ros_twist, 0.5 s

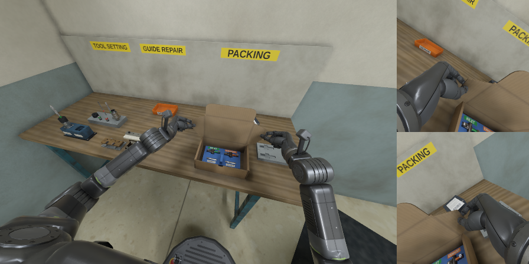R 543 -154 156, 55 72 -42, 80 -60 0, 0, tips 15 41 124, 17 56 125, 6 44 70, -10 40 62, -21 39 56. L 544 164 156, 54 -73 -42, -80 -60 0, 0, tips 15 -40 124, 16 -54 125, 6 -44 71, -10 -40 63, -21 -40 56. Base. Head 14 42. Camera 86 21 561, 70 18 -69, 24 -97 -1

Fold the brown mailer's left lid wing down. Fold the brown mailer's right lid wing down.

right_twist: {linear: {x: -0.078, y: 0.038, z: -0.009}, angular: {x: -0.01, y: -0.01, z: -0.32}}
right_gripper: {position: 0.000}
right_thumb: {thumb_x: 0.002, thumb_y: -0.002, thumb_z: 0.000}
right_index: {index_x: 0.000, index_y: -0.004, index_z: -0.001}
right_middle: {middle_x: 0.000, middle_y: 0.000, middle_z: -0.007}
right_ring: {ring_x: 0.000, ring_y: 0.002, ring_z: -0.006}
right_little: {little_x: -0.002, little_y: 0.002, little_z: -0.005}
left_twist: {linear: {x: -0.076, y: -0.037, z: -0.011}, angular: {x: 0.01, y: 0.00, z: 0.31}}
left_gripper: {position: 0.000}
left_thumb: {thumb_x: 0.002, thumb_y: 0.001, thumb_z: -0.001}
left_index: {index_x: 0.000, index_y: 0.000, index_z: 0.000}
left_middle: {middle_x: 0.000, middle_y: 0.000, middle_z: -0.008}
left_ring: {ring_x: 0.000, ring_y: -0.002, ring_z: -0.008}
left_little: {little_x: -0.001, little_y: -0.001, little_z: -0.005}
cmd_vel: {linear: {x: 0.000, y: 0.000}, angular: {z: 0.000}}
head: {pan: 0.00, tilt: 0.00}
